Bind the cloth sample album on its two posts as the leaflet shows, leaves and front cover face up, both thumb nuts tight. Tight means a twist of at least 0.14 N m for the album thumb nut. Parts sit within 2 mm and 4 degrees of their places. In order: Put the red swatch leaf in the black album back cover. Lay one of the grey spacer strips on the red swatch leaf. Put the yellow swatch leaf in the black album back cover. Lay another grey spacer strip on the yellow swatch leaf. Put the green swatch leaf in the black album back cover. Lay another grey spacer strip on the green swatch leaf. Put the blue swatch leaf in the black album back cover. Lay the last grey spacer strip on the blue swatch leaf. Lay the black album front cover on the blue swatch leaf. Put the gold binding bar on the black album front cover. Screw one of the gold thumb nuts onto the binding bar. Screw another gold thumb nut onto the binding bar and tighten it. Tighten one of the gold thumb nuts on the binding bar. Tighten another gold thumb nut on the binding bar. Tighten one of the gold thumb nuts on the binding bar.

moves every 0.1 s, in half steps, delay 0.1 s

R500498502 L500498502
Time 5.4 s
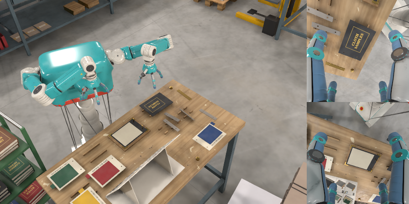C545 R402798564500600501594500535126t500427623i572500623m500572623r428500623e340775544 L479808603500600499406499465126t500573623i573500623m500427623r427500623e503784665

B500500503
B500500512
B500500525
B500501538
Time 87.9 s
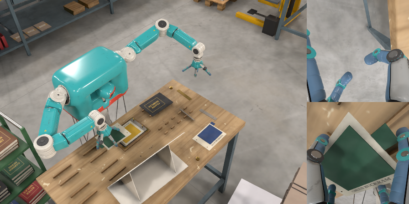C545 R417853531514598514432499573124t500431624i583500618m500569624r424500622e353802479 L559859673500600500472500404033t500524612i596500609m500477611r404500609e499784710

R561494555504498496500
R559496553
R548500546502498498500
R537506535502498496500
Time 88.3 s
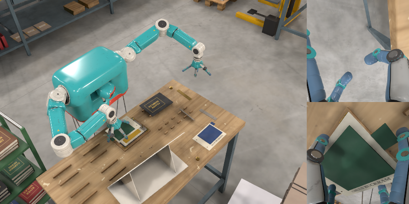C545 R431853543516597516431499572124t500431624i583500618m500569624r424500622e372805483 L559859673500600500472500404033t500524612i596500609m500477611r404500609e499784710

R522512522
R511514513
R504508506t500529503m500458502
hold
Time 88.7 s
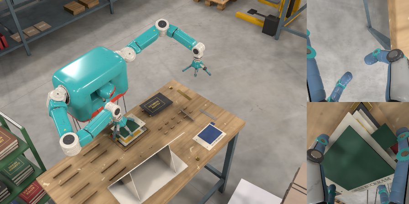C545 R437856549517597517430500572124t500431624i583500618m500569624r424500622e379807486 L559859673500600500472500404033t500524612i596500609m500477611r404500609e499784710

hold
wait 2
R500504500
R500510500500500502500
R498512502
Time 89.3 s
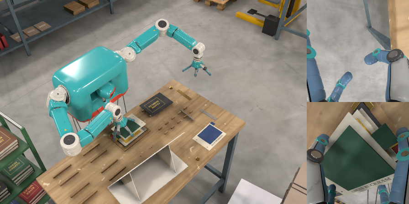C545 R437857549518597517430500572124t500431624i583500618m500569624r424500622e379808486 L559859673500600500472500404033t500524612i596500609m500477611r404500609e499784710

R498508502
R498506502
R500504500
R500504500
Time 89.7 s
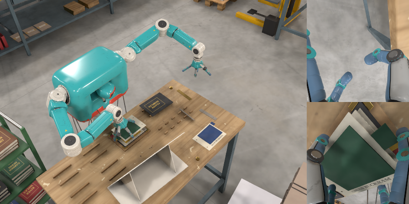C545 R437860549517597517430499572124t500431624i583500618m500569624r424500622e379810486 L559859673500600500472500404033t500524612i596500609m500477611r404500609e499784710

R500504502498500502500
R500502502496500504500
R500500502494500504500
R500500502494500504500
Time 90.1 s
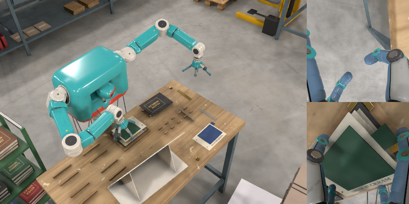C545 R437861549515598516430499572124t500431624i583500618m500569624r424500622e380810487 L559859673500600500472500404033t500524612i596500609m500477611r404500609e499784710

hold
R498496500498500502500
hold
hold
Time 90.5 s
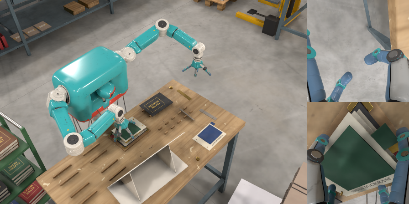C545 R437862549513598513430499572124t500431624i583500618m500569624r424500622e382810488 L559859673500600500472500404033t500524612i596500609m500477611r404500609e499784710

hold
hold
hold
R498496502
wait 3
R500500502
R500506502
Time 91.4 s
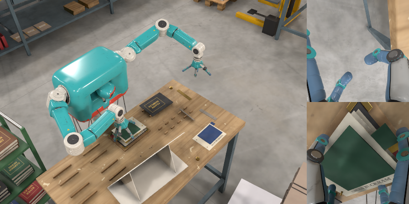C545 R437862549512598513430499572124t500431624i583500618m500569624r424500622e382810488 L559859673500600500472500404033t500524612i596500609m500477611r404500609e499784710

R498510502498500500500
R498510502498500502500t500522503i497500502m500468503
Rt500507502i499500501m500489503
Rt500499500i499500500m500501500
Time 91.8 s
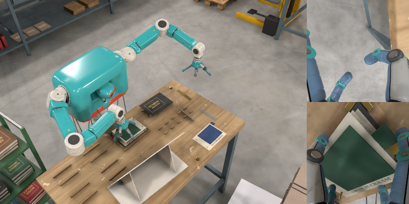C545 R437864549511599512430499572124t500431624i583500618m500569624r424500622e383811488 L559859673499600500472500404033t500524612i596500609m500477611r404500609e499784710

R500496500t500499500i499500500m500502500
hold
hold
Rt500499500i504500498r495500498
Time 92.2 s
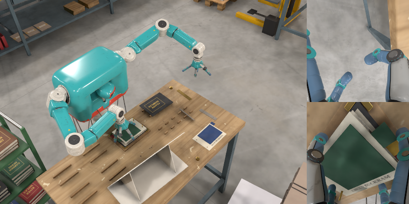C545 R437865549511599512430499572126t500429623i582500618m500571624r424500622e383811489 L559859673500600500472500404033t500524612i596500609m500477611r404500609e499784710

Ri509500495m500501500r488500493
Ri510500494r488500493
R498496500t500499500i509500494r489500493
R498492500i506500495r490500492
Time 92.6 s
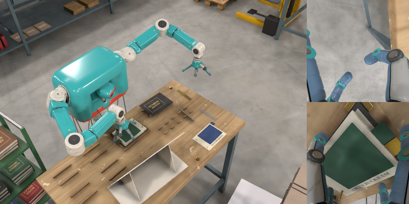C545 R437864549511599512430499572126t500428623i589500614m500572624r415500617e383811489 L559859673500600500472500404033t500524612i596500609m500477611r404500609e499784710

R496484498498500500500r492500494
R496474498494500504500i502500498
R498470502489500511500
R504466506485500513500r499500499
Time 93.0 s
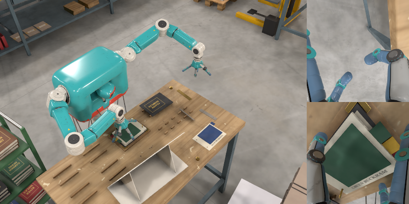C545 R436862548510599511430499572126t500427623i593500612m500572624r405500610e384809489 L559859673500600500472500404033t500524612i596500609m500477611r404500609e499784710

R521460512485500513500
R538454517489498511500i503500497
R542456517495498506500i503500497
R535464513
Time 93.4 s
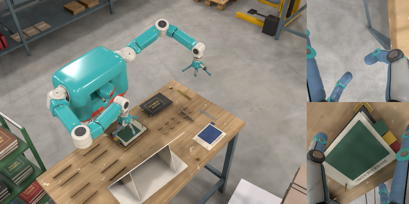C545 R441854550501600501430500571126t500427623i594500611m500572624r404500609e394802494 L559859673500600500472500404033t500524612i596500609m500477611r404500609e499784710

R521478508i502500498
hold
hold
R498496500i502500498
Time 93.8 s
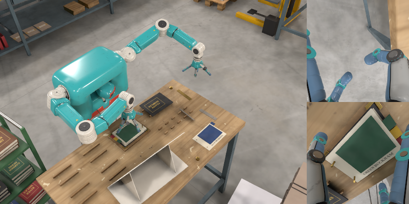C545 R446850552500600500429500571126t500427623i593500611m500572624r404500609e399799498 L559859673500600500472500404033t500524612i596500609m500477611r404500609e499784710

B500500499
B500500493
Ri502500498 B500500480
B500500464
L498496498 B500499451
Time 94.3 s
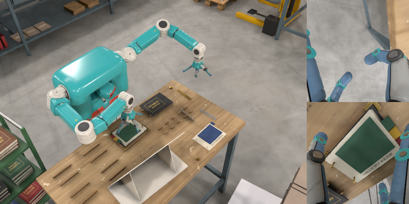C545 R445850551500600500431500572126t500427623i592500612m500572624r404500609e396799498 L560859670499600500470500405033t500524612i596500609m500477611r404500609e501784708

Ri502500498 B500498441
L502498496 B500496432
R498496500i502500498 B500495427
B500492426
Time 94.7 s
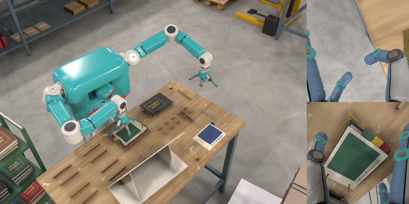C545 R434850543500600500444500583126t500427623i591500613m500572624r404500609e378799498 L568859641499600500455499411033t500524612i596500609m500477611r404500609e516784688

B500490427
L498496500500502498500 B500488433
Ri504500497 B500486440
L500496502500500500500 B501483449
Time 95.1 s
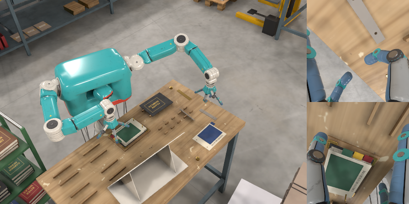C545 R420850536500600500462500593126t500427623i590500614m500572624r404500609e355799504 L571859603500600500437500423033t500524612i596500609m500477611r404500609e530784661

L500498502 B502482460
Ri503500497 B503480474
Ri503500497 L500498502
Ri503500497 L500496506
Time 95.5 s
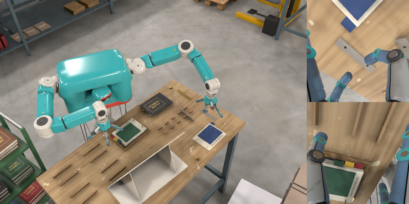C545 R411850533500600500474500596126t500427623i593500611m500572624r404500609e343799509 L569859582500600500428500431033t500524612i596500609m500477611r404500609e536784644

hold
hold
hold
hold
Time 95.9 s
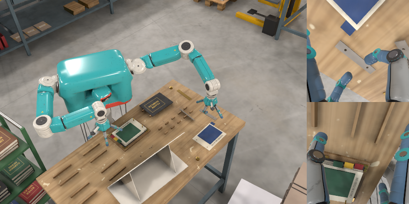C545 R411850533500600500474500597126t500427623i593500611m500572624r404500609e343799509 L569859582500600500428500431033t500524612i596500609m500477611r404500609e536784643

hold
L501514516500498500500 B500500500
L502532528500496500500
R498496504 L501546534498496500500
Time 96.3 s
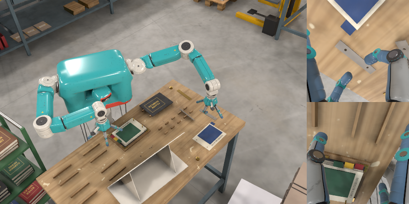C545 R411850533500600501474499597126t500427623i593500611m500572624r404500609e343799510 L569860583500600500428500430033t500524612i596500609m500477611r404500609e535784644

L502554528500496498500
L501552514
L500536506500498500500
L500520504
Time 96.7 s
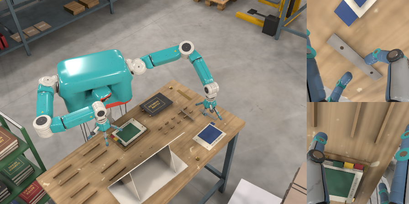C545 R411850533500600500474500597126t500427623i593500611m500572624r404500609e342799510 L569872588500600500430500429033t500524612i596500609m500477611r404500609e536785645

L500510502
L500504500
hold
Lt500496500m500504500
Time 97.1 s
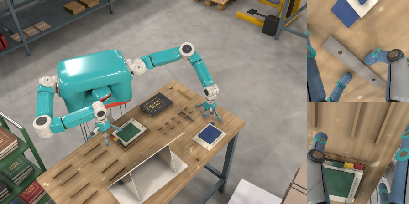C545 R411850533500600500474500597126t500427623i593500611m500572624r404500609e342799509 L570875588500600500430500428033t500523611i596500609m500477611r404500609e536787644

Lt500495500m500505500
hold
Lt500497500m500504500
Lt500497500m500504500
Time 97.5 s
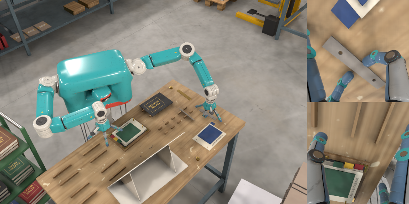C545 R411850533500600500474500597126t500427623i594500611m500572624r404500609e343799509 L570875588500600500430500428025t500519611i596500609m500481611r404500609e536787644

Lt500497500m500504500
Lt500497501m500504501
Ri503500497 Lm500502501
Lt500500499i499500501m500502499r501500501
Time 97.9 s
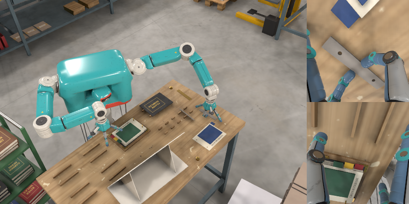C545 R411850533500600500474500597126t500427623i594500611m500572624r404500609e343799509 L570875588500600500430500428018t500516611i596500609m500484611r404500609e536787644

L498498502t500498497i496500503m500505496r504500503
L498492502i495500504r505500504
L498474502t500496498i495500504m500505497r505500504
L500458500i495500504m500505498r505500504
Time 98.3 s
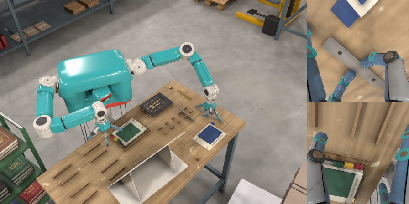C545 R411850533500600500474500597126t500427623i593500611m500572624r404500609e343799509 L569875589500600500430500428017t500516610i593500611m500485610r407500611e536787644

L500448500i495500504r505500504
L498448500i494500504m500506497r506500504
L498466502i494500504r506500504
L500486502
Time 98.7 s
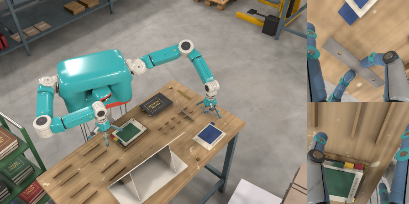C545 R411850533500600500474500597126t500427623i593500611m500572624r404500609e343799509 L569865588500600500430500428017t500516611i587500616m500485611r413500616e535783646

Li495500503r505500503
hold
R496498500 L496496500
R483498491 L484494497
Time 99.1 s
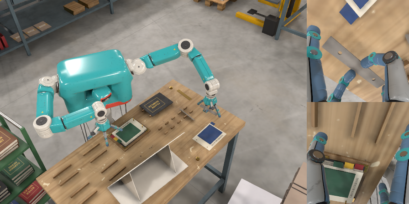C545 R411850533500600500474500597126t500427623i593500611m500572624r404500609e343799509 L570864589500600500430500428017t500516611i582500619m500485611r418500619e535782646

R464498479 L465492495i498500501r502500501
R435500461 L437490489
R411502447 L414488485
R407502445 L400486484
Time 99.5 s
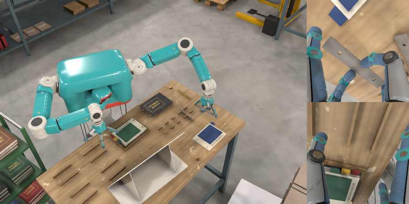C545 R403850528500600500474500597126t500427623i593500611m500572624r404500609e334799508 L562863587500600500430500428017t500516611i580500620m500485611r420500620e534780648

R418502451 L394486483
R445500468 L392486483502502502500
R473500484 L392486483
R492498495 L394488481
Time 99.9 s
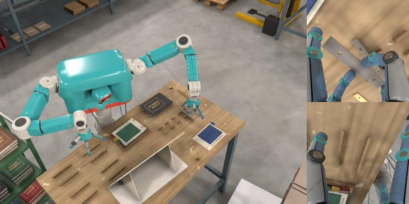C545 R386851518500600501474500597126t500427623i593500611m500572624r404500609e315799509 L540861583500600500430500429017t500516611i579500620m500485611r421500620e533777649

L394488481
L394488481
L394488481502502500500
R500496500 L396486481e520542446
